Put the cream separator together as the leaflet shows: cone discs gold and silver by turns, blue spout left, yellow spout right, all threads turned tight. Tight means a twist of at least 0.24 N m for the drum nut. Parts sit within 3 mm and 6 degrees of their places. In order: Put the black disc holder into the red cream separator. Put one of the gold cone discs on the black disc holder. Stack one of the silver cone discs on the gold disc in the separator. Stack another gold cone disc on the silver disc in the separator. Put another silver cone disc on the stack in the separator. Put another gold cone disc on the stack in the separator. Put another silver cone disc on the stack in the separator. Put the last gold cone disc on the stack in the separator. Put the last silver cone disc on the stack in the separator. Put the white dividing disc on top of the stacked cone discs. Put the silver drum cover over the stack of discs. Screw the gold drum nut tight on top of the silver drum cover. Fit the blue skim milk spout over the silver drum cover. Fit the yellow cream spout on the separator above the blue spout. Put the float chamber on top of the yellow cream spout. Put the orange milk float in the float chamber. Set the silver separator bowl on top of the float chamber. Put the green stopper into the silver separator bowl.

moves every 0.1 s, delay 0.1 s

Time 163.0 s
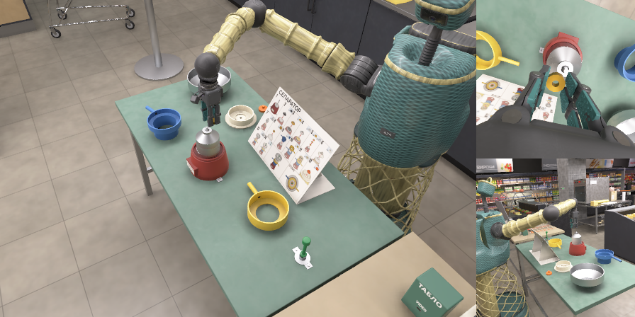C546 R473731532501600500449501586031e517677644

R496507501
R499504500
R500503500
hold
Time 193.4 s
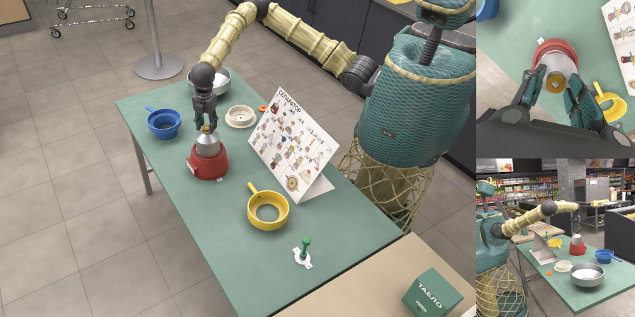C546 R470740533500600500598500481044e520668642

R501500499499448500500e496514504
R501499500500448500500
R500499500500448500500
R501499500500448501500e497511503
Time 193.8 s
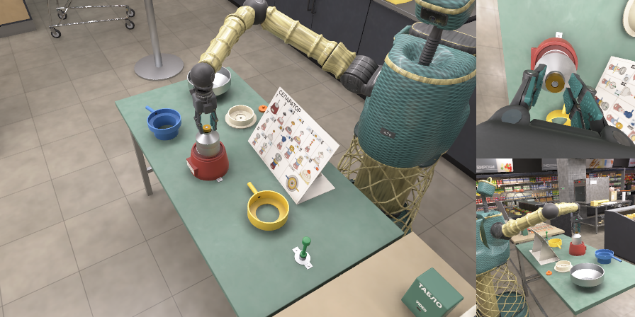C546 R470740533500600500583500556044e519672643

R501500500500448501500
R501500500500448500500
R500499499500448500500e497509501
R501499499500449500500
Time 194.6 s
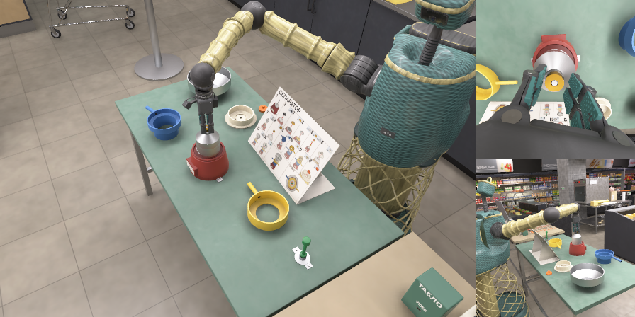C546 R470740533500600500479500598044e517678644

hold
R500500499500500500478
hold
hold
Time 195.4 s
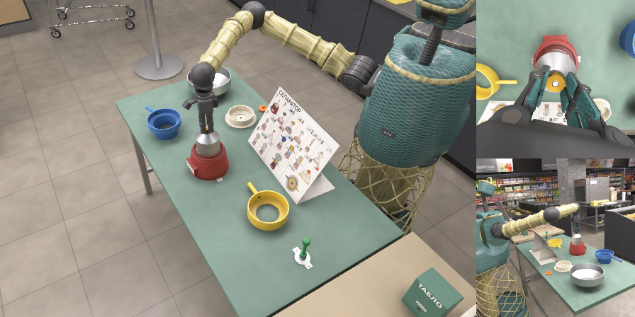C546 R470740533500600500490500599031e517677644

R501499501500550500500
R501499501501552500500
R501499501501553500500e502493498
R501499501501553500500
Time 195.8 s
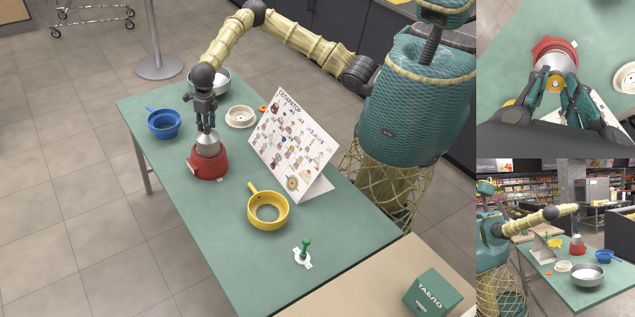C546 R470740533500600500561500579031e518674644

R501499501501554500500
R501499501500554500500e503490498
R501499501500553499500
R501499501500553499500e503489497
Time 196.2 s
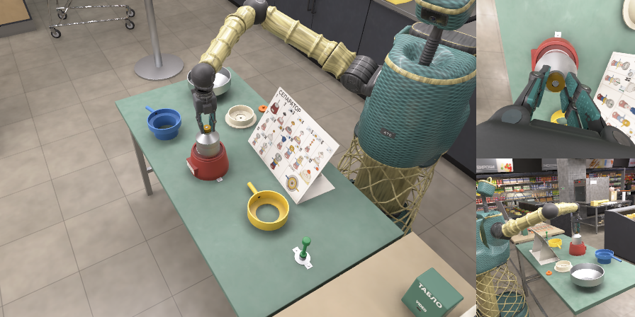C546 R470740533500600499599500513031e519670643

R501499501501553499500
R501499501501553499500e504486495
R501499501501553499500
R501499501500553499500e505485494
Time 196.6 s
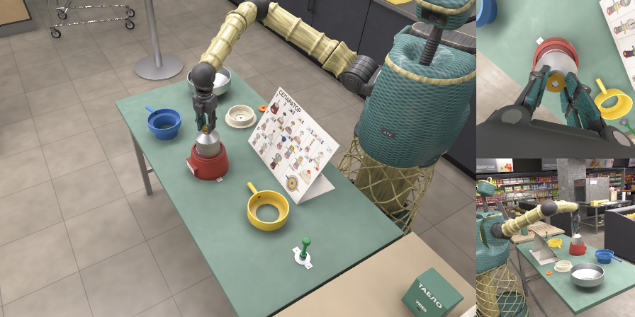C546 R470740533500600500580500439031e521664641

R501499501500553499500e505485494
R501499501500553499500e505484493
R501499501500553499500e506482492
R501499501500552500500e507481491
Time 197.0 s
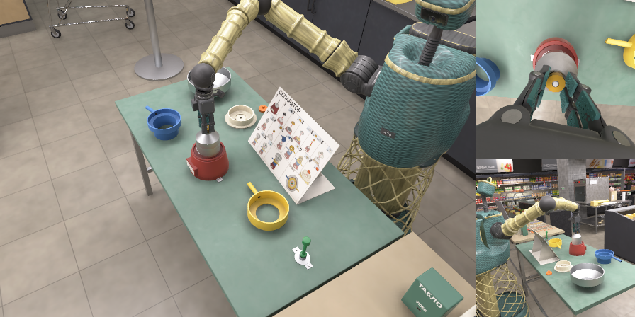C546 R470740533500600500514500401031e523657638

R501499501500543500500
R501499501500531500500e505487493
R501499501500525500500
R501499501500524500500e504490494
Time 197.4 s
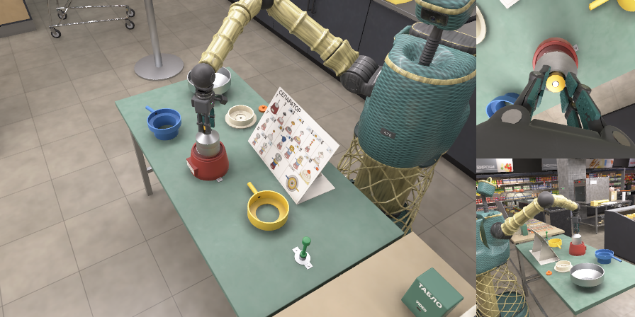C546 R470740533500600500463500407031e526651635

R501499501501524500500
R501499501501524500500e504490494
R501499501500524500500
R501499501500524499500
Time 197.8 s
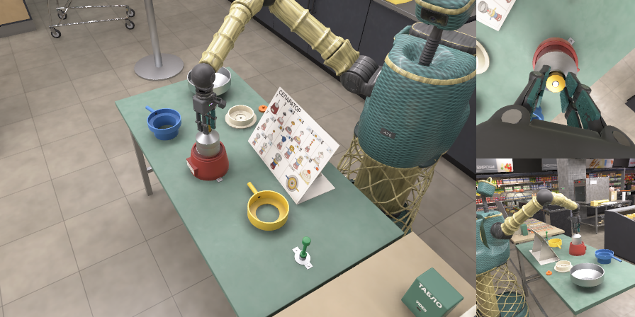C546 R470740533500600499434499425031e528647633

R501499500500495500500e499503501
Re497508505
hold
hold
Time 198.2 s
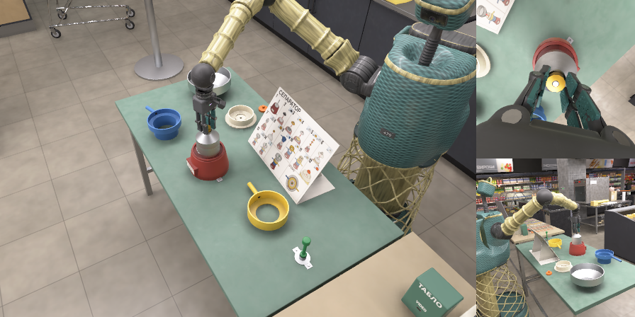C546 R470740533500600499437499422031e528647633

hold
R501499500500504500500
R501499500500508500500
R501499500500510500500
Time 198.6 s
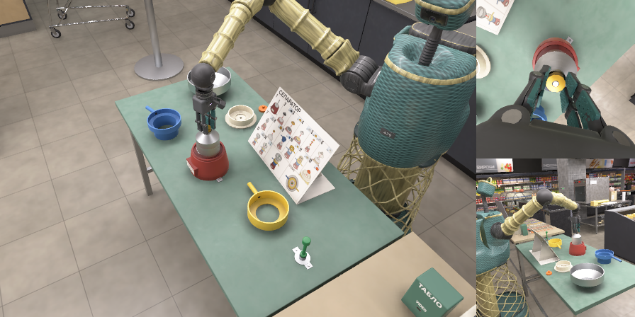C546 R470740533500600499434499425031e528647633

R501499500500510500500
hold
hold
hold
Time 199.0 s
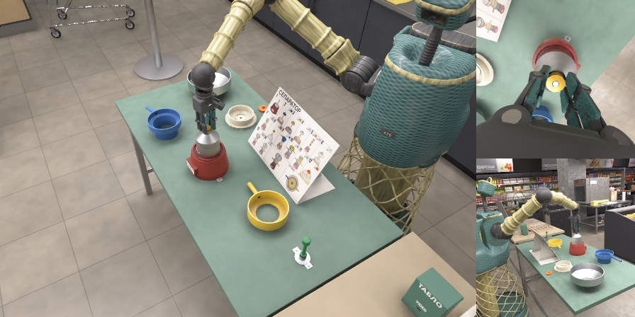C546 R470740533500600499428499430031e529645632

R501499500501502500513
hold
hold
hold
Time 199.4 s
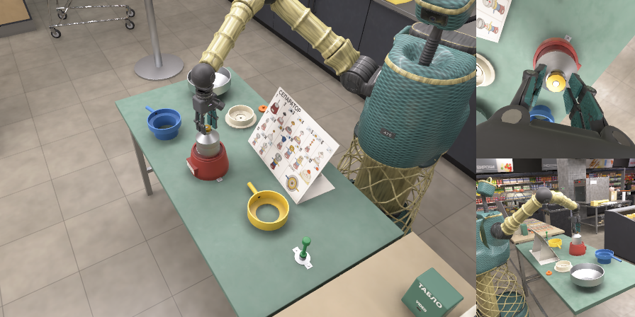C546 R470740533500600500427500431044e529645631

R500494500e500502504
R500484499
R501470500
R502459499e511488504
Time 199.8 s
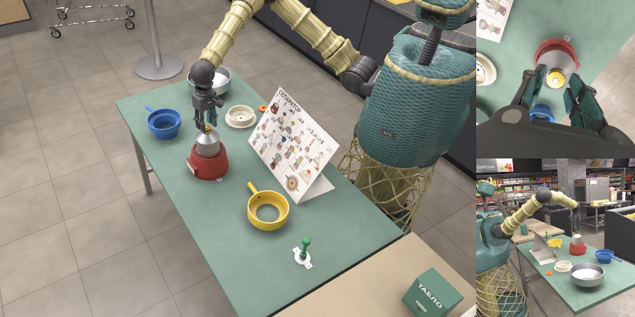C546 R470734533500600500427500432044e530643632

R502458499e509490504
R500467500500500500500
R500481500
R501492499
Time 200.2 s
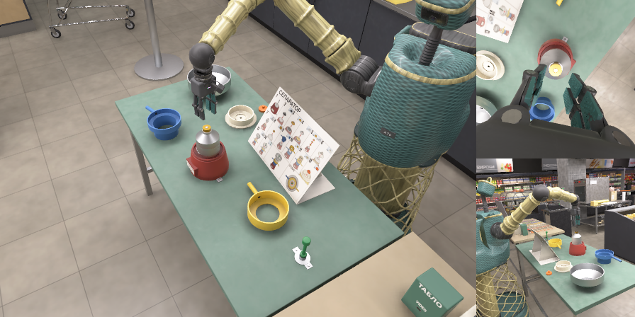C546 R470720533500600500427499432044e533639633

hold
hold
R500500500
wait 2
B500500494
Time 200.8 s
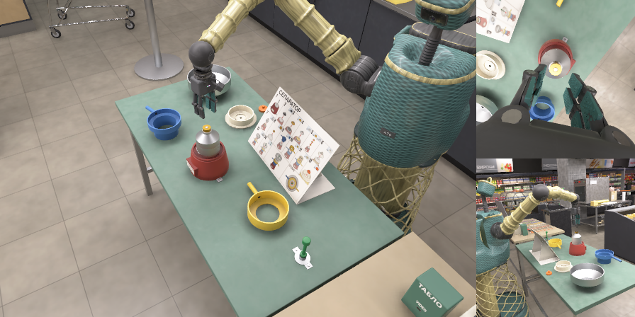C546 R470719533500600500427500432044e534639633

B500500482
B500500470
R501499503 B500500458
B500500447
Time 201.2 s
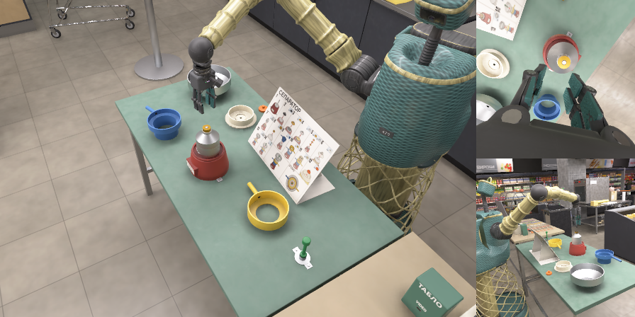C546 R469719547500600500423500436044e540639645

R501499502 B500500439
B500500432
B500500426
R501499500 B500500423
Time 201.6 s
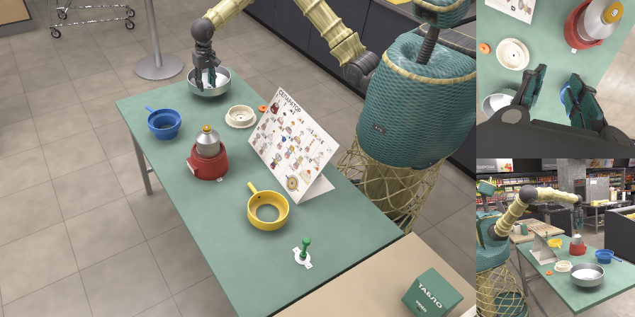C546 R468719588500600500412500452044e558639673

B500500422
B500500423
B500500427
B500500433
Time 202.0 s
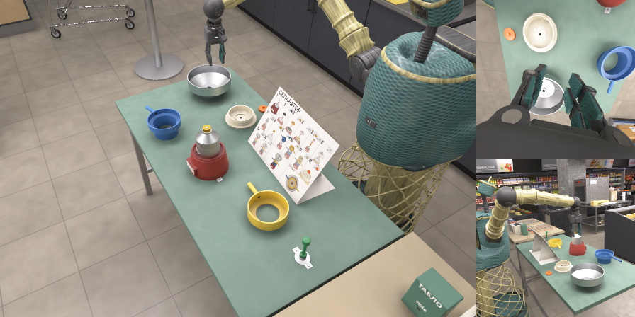C546 R479719637500600500404500473044e585639698

B500500440
R500499498 B500500450
B500500461
R499500498 B500500473
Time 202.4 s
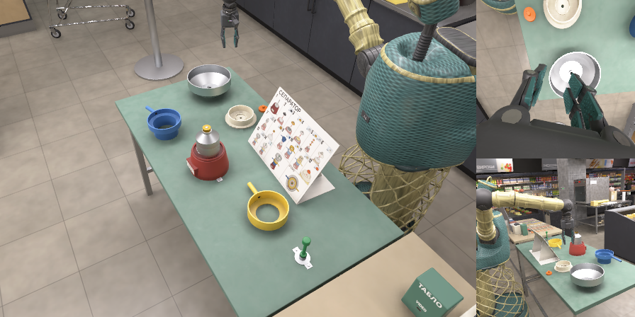C546 R493719670499600500401499490044e606639712

R499500497 B500500485
R499500497
hold
hold
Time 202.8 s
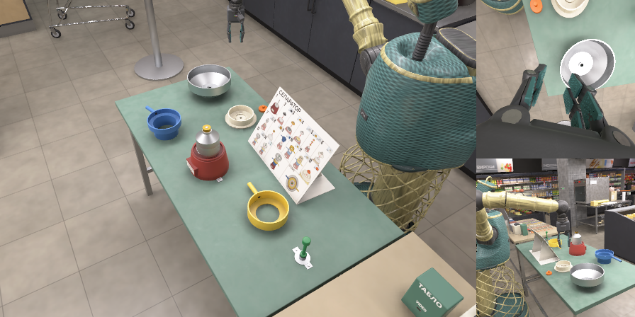C546 R497720677500600500400500494044e609639714

hold
R494497494500499500482 B500500500
R487497487500498500500
R478505479500494500500
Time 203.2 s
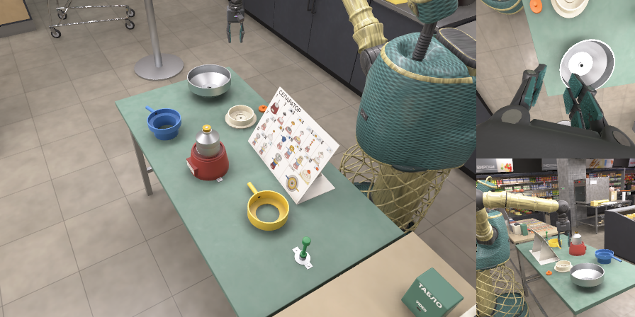C546 R495719676499600500400499493038e606638711

R471513474500489500500e466504484
R468518472500486500500e462508483
R468519472500483500500e463509482
R468518471500482501500e464510481
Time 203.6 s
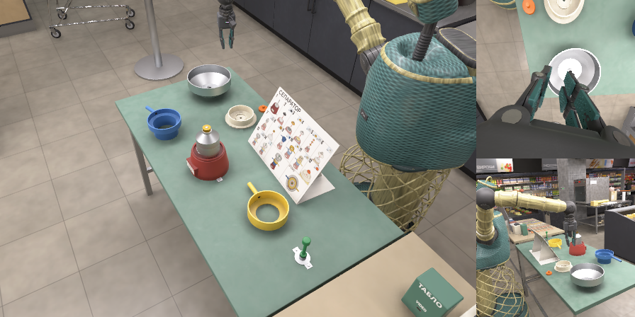C546 R483725665501600500403501476026e591640703

R468518471500482501500e464511481
R468518471500482501500e465512480
R468519472499482501500
R468519471499482501500
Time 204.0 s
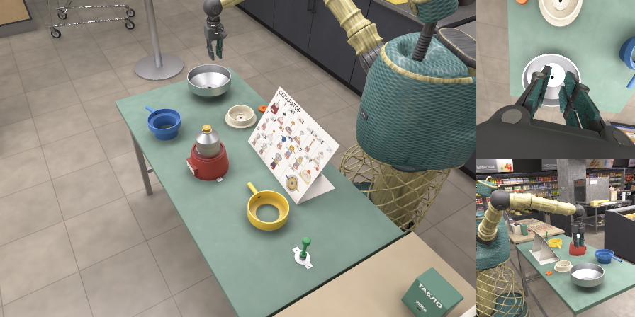C546 R469732652501600500413501451026e575645693

R468518471500482501500
R468518471500482501500e467517475
R468518471500482501500e468520476
R468519472500482501500e469521475
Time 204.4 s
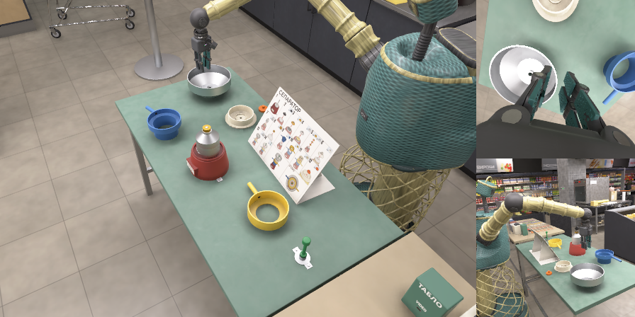C546 R455741640501600500429501430026e561652682

R467518472500482501500
R468518471500482501500
R468518471500482501500
R468518472500482501500
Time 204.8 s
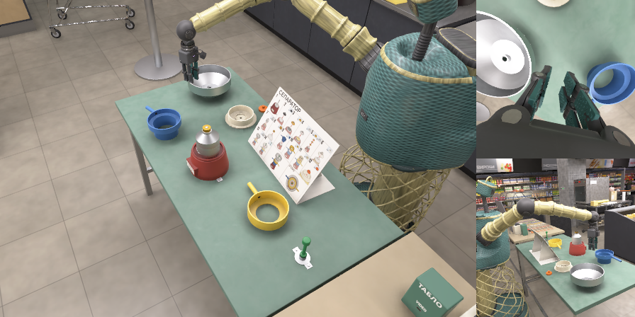C546 R441749627501600500450501413026e548662668

R468519472500482501500e473529469
R468519472500482501500e474532468
R467519472500482501500
R468520472500485501500
